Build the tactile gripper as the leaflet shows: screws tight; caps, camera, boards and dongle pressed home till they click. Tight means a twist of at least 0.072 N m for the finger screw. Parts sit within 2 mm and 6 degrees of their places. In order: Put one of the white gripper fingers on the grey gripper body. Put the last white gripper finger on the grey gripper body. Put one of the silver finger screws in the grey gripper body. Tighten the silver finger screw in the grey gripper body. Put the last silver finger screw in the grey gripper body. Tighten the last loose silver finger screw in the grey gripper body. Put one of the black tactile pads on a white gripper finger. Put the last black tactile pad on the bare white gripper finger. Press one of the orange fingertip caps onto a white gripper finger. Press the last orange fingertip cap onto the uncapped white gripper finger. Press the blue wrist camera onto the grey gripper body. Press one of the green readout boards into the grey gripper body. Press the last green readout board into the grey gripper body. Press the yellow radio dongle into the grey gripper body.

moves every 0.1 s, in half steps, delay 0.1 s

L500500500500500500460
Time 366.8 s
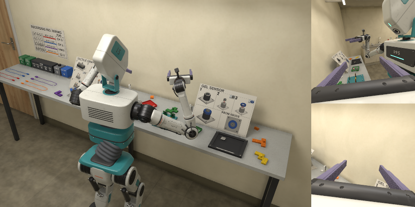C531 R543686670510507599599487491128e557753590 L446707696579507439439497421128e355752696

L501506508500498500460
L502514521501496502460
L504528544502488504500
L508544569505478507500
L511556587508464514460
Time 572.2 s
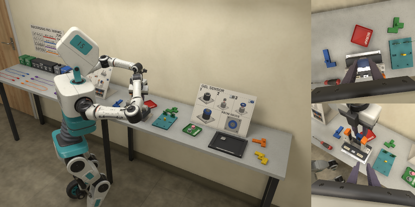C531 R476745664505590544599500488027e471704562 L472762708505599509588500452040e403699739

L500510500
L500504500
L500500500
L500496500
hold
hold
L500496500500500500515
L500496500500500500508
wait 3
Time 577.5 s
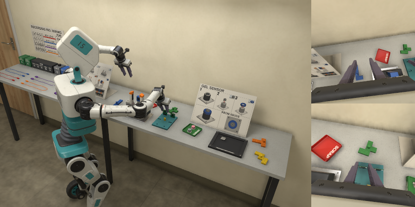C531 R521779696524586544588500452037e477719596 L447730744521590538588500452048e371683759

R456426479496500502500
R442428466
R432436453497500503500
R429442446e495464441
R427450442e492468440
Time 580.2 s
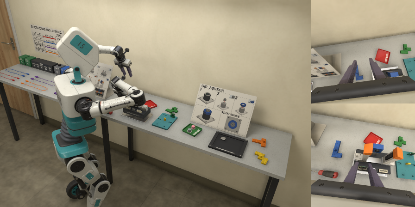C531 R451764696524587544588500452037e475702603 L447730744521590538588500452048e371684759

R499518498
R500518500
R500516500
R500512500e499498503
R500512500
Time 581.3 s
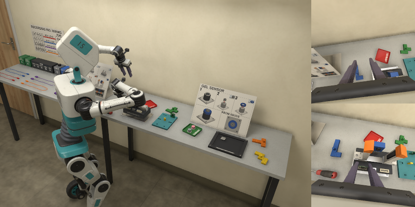C531 R451768695524587544588500452037e475703603 L447730744521590538588500452048e371684759

hold
hold
R500496500500500500514
R500496500500500500510
hold
hold
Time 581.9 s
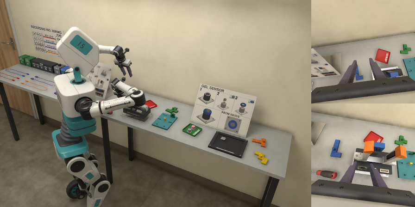C531 R451767695525587544588500452051e475702603 L447730744521590538588500452048e371683759

R500492500
R500478500
R501462491500500500504
R503450477
R513450455
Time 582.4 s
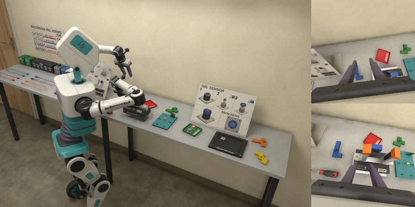C531 R451760693524586544588500452051e475699600 L447730744521590538588500452048e371683759

R530460433
R549476422
R567490428
R581502446500500500500e493520407
R594508466502500499500
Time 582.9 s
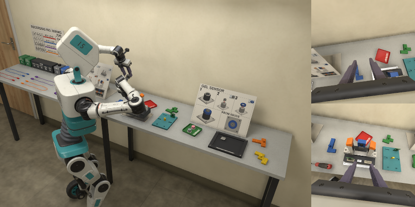C531 R466754675524586545588500452051e474701575 L447730744521590538588500452048e371684759

R601512483
R601518498502500499500
R601520511
R602518519501500497500
R599518527503500497500e508512523
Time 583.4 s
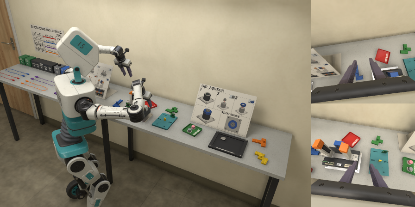C531 R493758675524586546588501452051e474708569 L447730744521590538588500452048e371684759

R598520532e509512531
R597522534503502497500e510516539
R596524537503502497500e510514548
R595526538503500497500
R592530537503500497500
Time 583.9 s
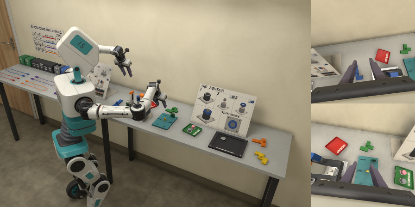C531 R520765683525584547588500452051e477712581 L447730744521590538588500452048e371684759

R582536530
R570542520
R551548513
R531556506504500498500
R514554503
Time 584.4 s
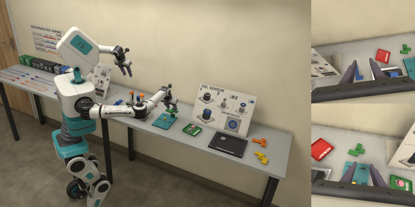C531 R537777688526583549588501453051e477719592 L447730744521590538588500452048e371683759

R504544500
R499528503
hold
hold
hold
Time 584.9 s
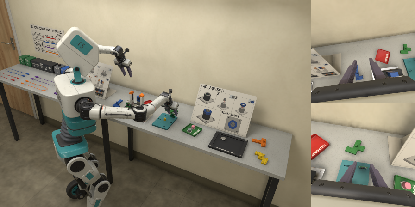C531 R537784688526583549588500452051e477723592 L447730744521590538588500452048e371683759

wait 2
R500506500
R500512500499502498460
R500510500499502498460
R500504500500500500460
hold
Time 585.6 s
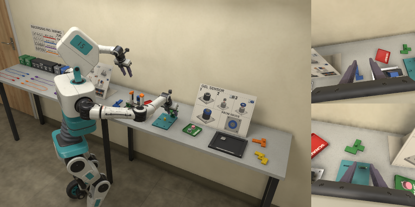C531 R537785688527583549588500452049e477723592 L447730744521590538588500452048e371683759

R500500500500500500460
R498500501500500500490
R500500500500500500490
R500500500500500500490
R500500500
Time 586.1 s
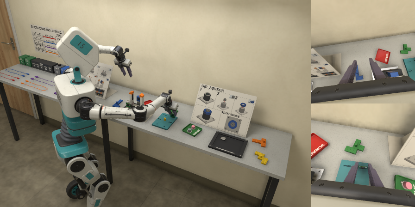C531 R537785688527583549588500452037e477723592 L447730744521590538588500452048e371683759

hold
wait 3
R500486500
R498472501
R492456501
R480446500
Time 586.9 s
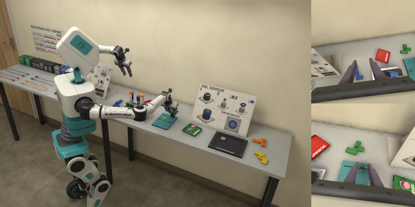C531 R536780688527583549588500452037e477721592 L447730744521590538588500452048e371683759

R465446493498500501500
R452452484
R437458470
R425462458499500503500
R420464450e489474429
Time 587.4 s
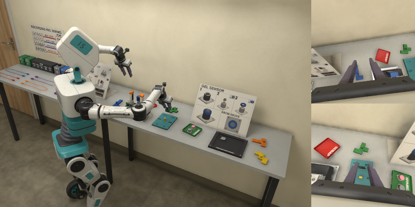C531 R522767682528583548587499451037e477714579 L447730744521590538588500452048e371683759

R418468446e485476430
R417472444
R416472447
R412470453
R410470458
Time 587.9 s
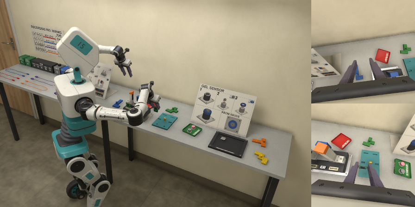C531 R499758668527583549587499451037e472709561 L447730744521590538588500452048e371684759

R409474471
R413474489e494478492
R427482512
R441490534
R454504561
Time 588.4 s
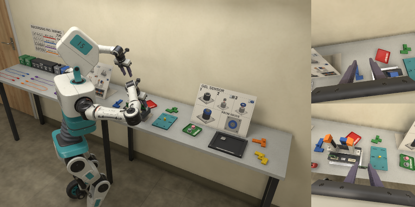C531 R478752668527583548587500451037e471705562 L447730744521590538588500452048e371683759

R466518578
R478536570502500499500
R490548552e511512552
R497548528
R498536512
